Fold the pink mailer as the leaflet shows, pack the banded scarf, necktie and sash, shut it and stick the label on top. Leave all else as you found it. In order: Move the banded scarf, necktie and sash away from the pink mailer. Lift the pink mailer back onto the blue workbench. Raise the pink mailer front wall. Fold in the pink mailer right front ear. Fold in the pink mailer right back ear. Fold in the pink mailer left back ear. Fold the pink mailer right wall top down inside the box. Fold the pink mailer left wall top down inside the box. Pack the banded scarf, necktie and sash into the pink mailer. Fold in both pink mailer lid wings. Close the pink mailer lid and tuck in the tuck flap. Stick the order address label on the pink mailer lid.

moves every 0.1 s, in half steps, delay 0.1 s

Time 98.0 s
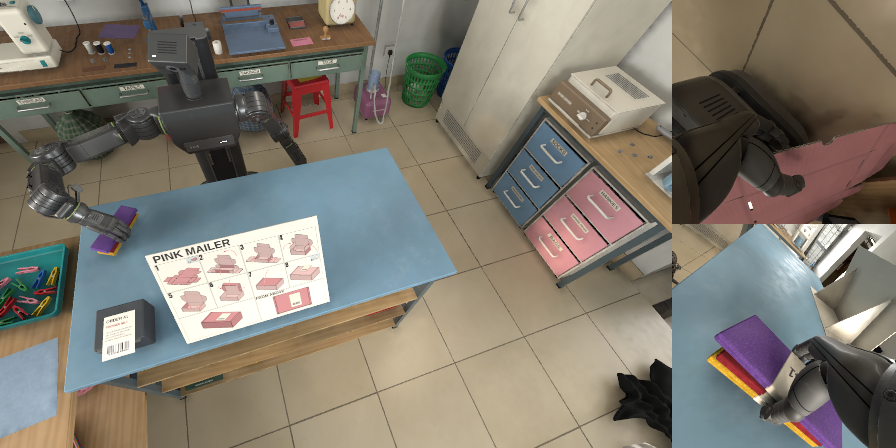C558 R338729389500600501599500487051t513504604i518568606m504568605r490568602l477570592e276708448 L465882538493546412558430459044t513489604i517433605m503432605r490432602l477430592e449776567

R500498502
hold
Lt500497500i500503500m500503500r500503500l500504500
Lt500495500i500505500m500505500r500505500l500506500
Li500505500m500505500r500505500l500506500
Lt499496500i500505500m500505500r500505500l500506500
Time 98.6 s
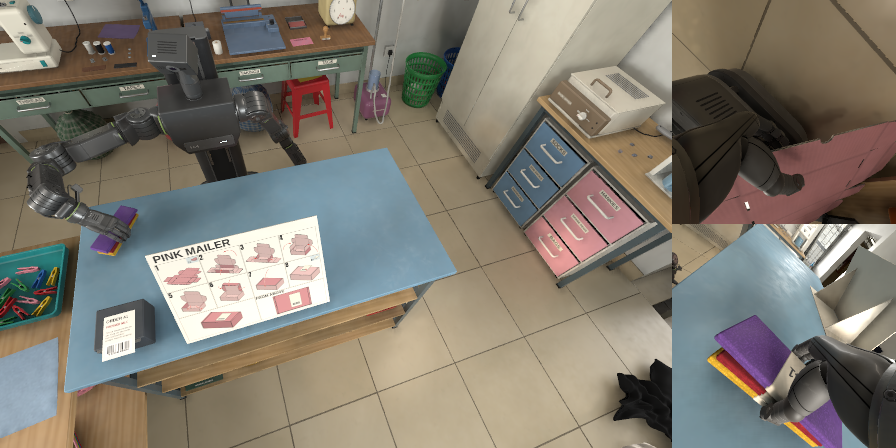C558 R338729389500600501599500487051t513504604i518568606m504568605r490568602l477570592e276708448 L465882537493546412558430459037t513486604i517436605m504436605r490435602l477435592e449776567

Lt499497500i500505500m500505500r500505500l500506500
Lt500497500i500505500m500505500r500505500l500506500
Lt500497500i500505500m500505500r500505500l500505500
Lt500497500i500505500m500505500r500505500l500505500
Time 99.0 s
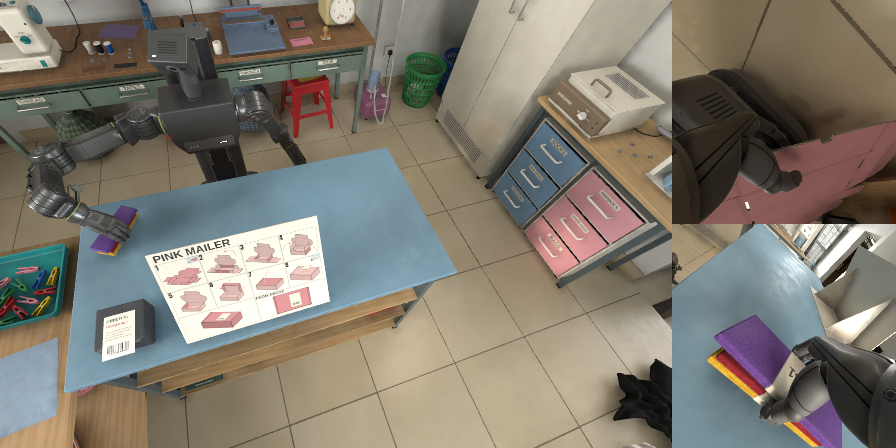C558 R338729389500600501599500487051t513504604i518568606m504568605r490568602l477570592e276708448 L465882537493546412558430459027t513482604i517442605m504442605r490441602l476442592e449776567

Lt500496500i500505500m500505500r500505500l500505500
Li500505500m500505500r500505500l501505500
Lt500496500i500505500m500505500r500505500l501505500
Lt500496500i500505500m500505500r500505500l500505500
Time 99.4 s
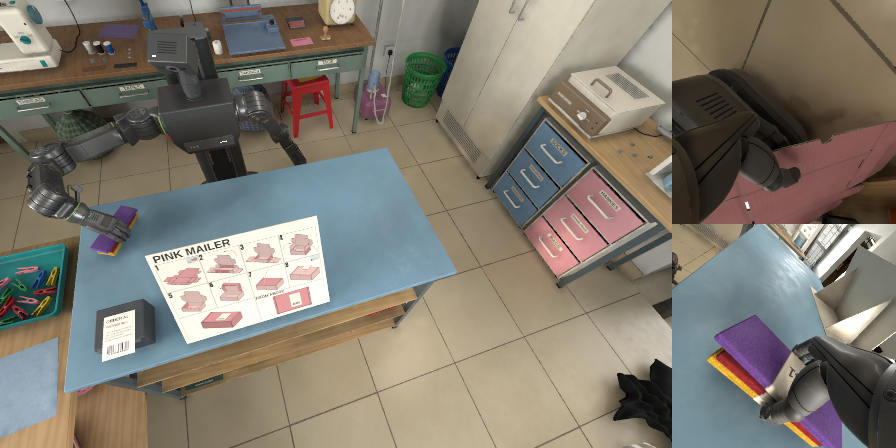C558 R338729389500600501599500487051t513504604i518568606m504568605r490568602l477570592e276708448 L465882537493546412558430459019t513479604i517448605m504447605r490447602l477448592e449776567

Lt500496500i500505500m500505500r500506500l500505500
Lt500496500i500505500m500505500r500506500l500505500
Lt500496500i500506500m500505500r500506500l500504500
Lt500496501m500505500
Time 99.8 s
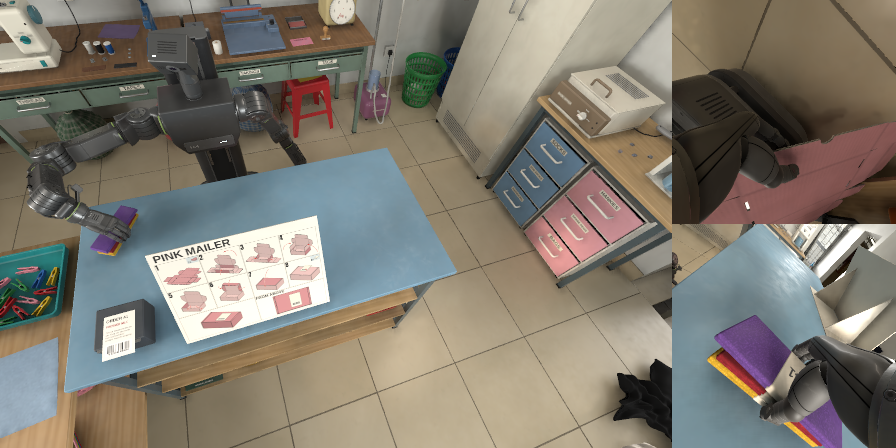C558 R338729389500600501599500487051t513504604i518568606m504568605r490568602l477570592e276708448 L465882537493546412558430459008t513474604i517454606m504453605r490454603l477454592e449776567

Lt500496500
Lt500495500
Lt500492498i500505498m500502499r500503500l500502500
Lt502478491i499513494m500506496r500505500l500504500
Lt505466481i498520490m501511494r501506497
